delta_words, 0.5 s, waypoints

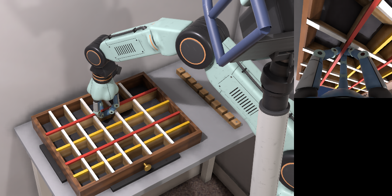R -106 1088 1069, -1 100 1, 53 1 -85, 2, tips 0 -13 145, 6 4 144, -4 4 145. Base. Camera 1137, 2 69 72, 100 -3 0

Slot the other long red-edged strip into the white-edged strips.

R down 6 tipaway 0 open 1t500498500i502501500m498501500 B500500500
